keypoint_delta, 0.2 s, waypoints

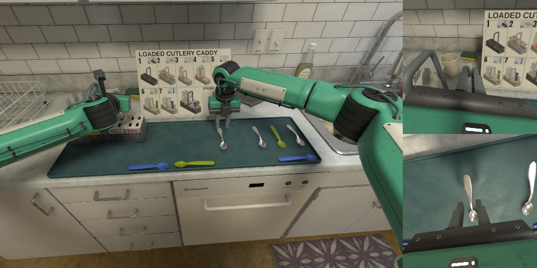R 83 462 578, 0 100 0, 100 0 7, 26. L -304 347 610, -16 26 95, 98 19 11, 9. Base. Head -3 41. Camera 1445, 0 66 75, 100 0 0

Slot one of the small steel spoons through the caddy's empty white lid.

R500507501 L500507500492499499509502501 B500500500
